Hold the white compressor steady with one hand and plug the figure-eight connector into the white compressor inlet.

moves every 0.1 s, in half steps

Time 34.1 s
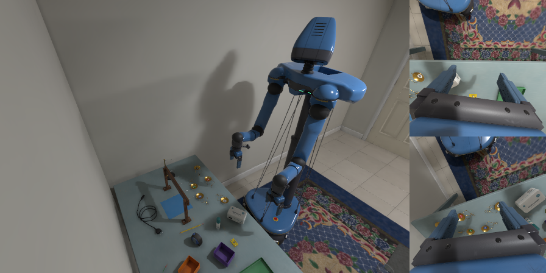C533 R556753537500600500537500407094e606719595 L604768449500600500536500407094e656728506

R500502500 L500502500
B501500501
B504499503
B508498505
B511497507
B515496510
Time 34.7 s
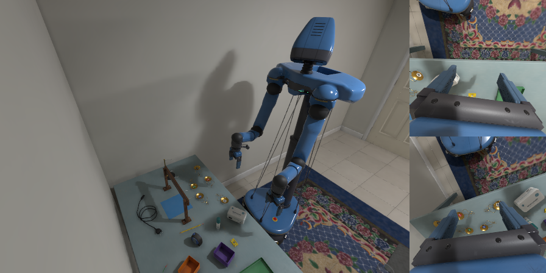C533 R554753535500600500538500407094e603719593 L603767447500600500538500407094e654728506

B518496513
B522495515
B524494516
B527494518
B529494520
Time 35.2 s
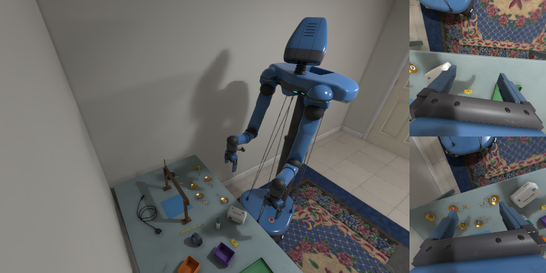C533 R545753526500600500543500410094e591719587 L599768441500600500543500410094e647728503

B532493522
B533492523
B534492523
B535492524
B536492524
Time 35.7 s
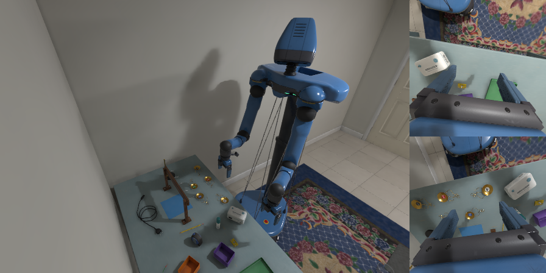C533 R532753511500600500551500414094e573719576 L594768431500600500551500414094e636728497

B536492524
B536492524
B534492524
B533492523
B531493522
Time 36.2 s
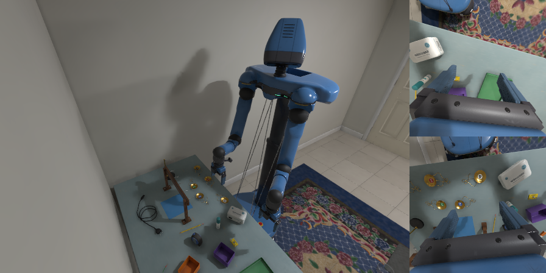C533 R520754495500600500559500419094e555719563 L589768421500600500558500419094e625728490

B530493520
B527494518
B525494517
B522495515
B518495513
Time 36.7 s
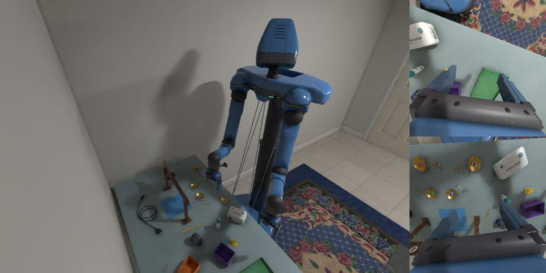C533 R513754481500600500564500423094e543719552 L586768413500600500564500423094e617728484

B515496511
B512497508
B508499505
B504499503
B501499503
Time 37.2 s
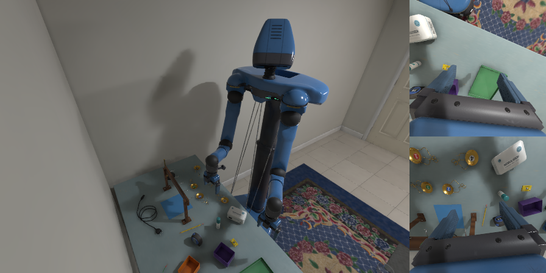C533 R510754476500600500566500425094e538719548 L585768409500600500566500425094e615728482

B500496510
B500492520
B501488531
B502485541
B503481550
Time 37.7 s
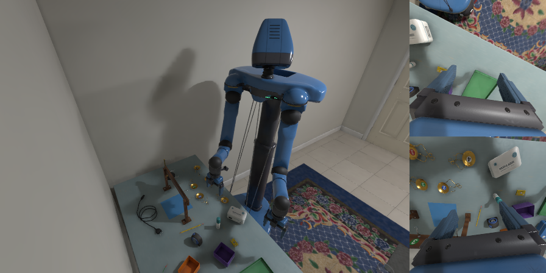C533 R515753471500600500573500431094e536719545 L597768412500600500573500431094e619728486

B504478558
B504476565
B504474571
B504473575
B505472578
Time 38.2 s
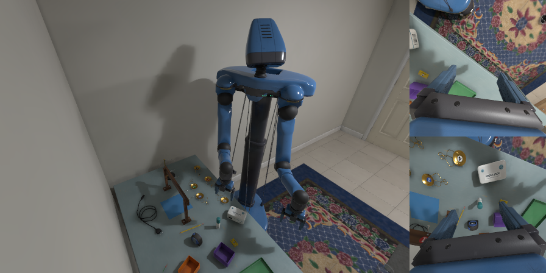C533 R532753459500600500588500452094e533719536 L625768422500600500588500452094e628728500

B505471578
B505471578
B504472575
B504474572
B504476567
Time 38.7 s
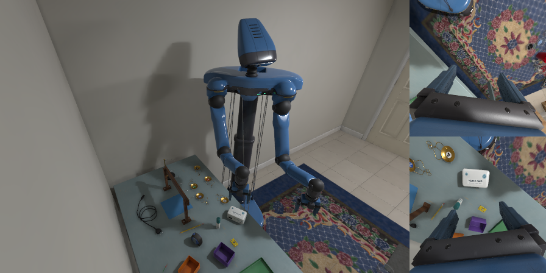C533 R553753451500600500598500479094e533719525 L653768442500600500598500479094e634728518

B503478560
B502480552
B502484543
B502488534
B501492523
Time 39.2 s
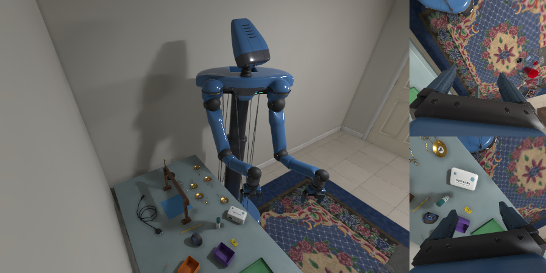C533 R568753449500600500600500498094e535719518 L668767459500600500600500497094e635728530

B501495512
hold
hold
hold
hold
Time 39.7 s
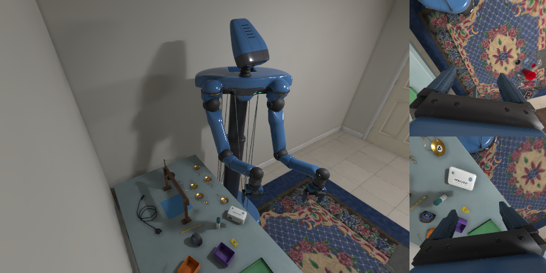C533 R570753449500600500600500500094e535719517 L669768461500600500600500500094e635728531

E498500
E484499
E456497
E422495
E391493
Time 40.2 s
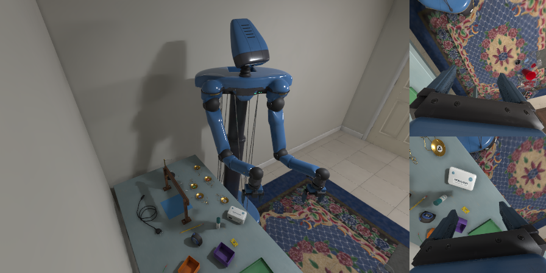C533 R569753449500600500600500500094e535719517 L669768461500600500600500499094e635728531

E369491
E360490
E364491
E381492
E410494
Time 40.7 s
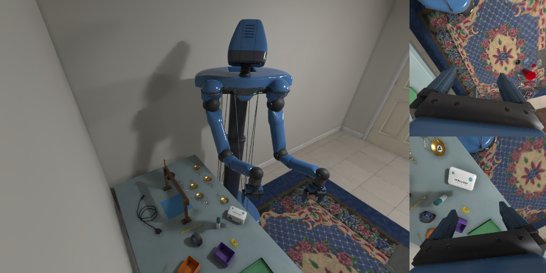C533 R569753449500600500600500500094e535719517 L669768461500600500600500499094e635728531

E446496
hold
hold
hold
hold
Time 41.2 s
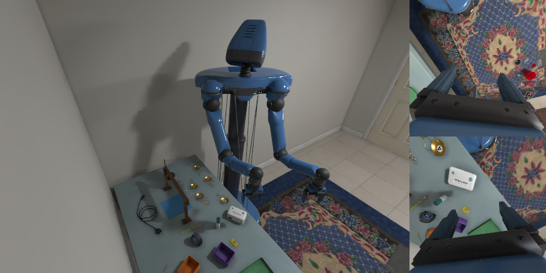C533 R569753449500600500600500500094e535719517 L669768461500600500600500499094e635728531

hold
hold
R488500499492506497500
R476498496483512493495
R456496492474522488500
R438492492469530486492
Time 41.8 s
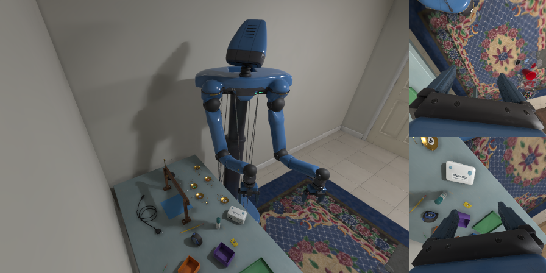C533 R563752448506599485599493488086e530724523 L669768461500600500600500499094e635728531

R421490494470536488500
R410488493473542491500
R399488494480548492500
R391488496488550493495
R386486496490552494500
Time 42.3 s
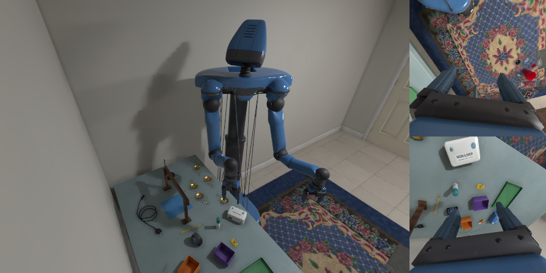C533 R535748446502593464584479450081e518731536 L669768461500600500600500499094e635728531

R386486495490554494500
R386488498490554494500
R385488501490554494495
R384488504492554493500
R385490507491552491500
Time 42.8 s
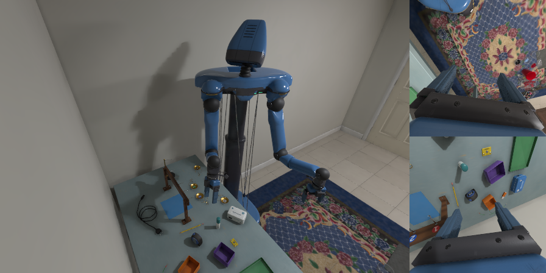C533 R504744446489590458547467418076e512732540 L669768461500600500600500499094e635728531

R387496515492552493500
R386498522492554493495
R385498525494554492500
R387500529494554492497
R387502529493554490500
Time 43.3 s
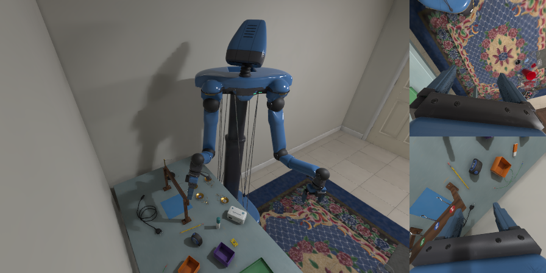C533 R472743453476589461499459409068e506733542 L669768461500600500600500499094e635728531

R387502529493554490500
R385502529496554491500
R384502532496552491495
R386504536493552490500
R387506538493554490500
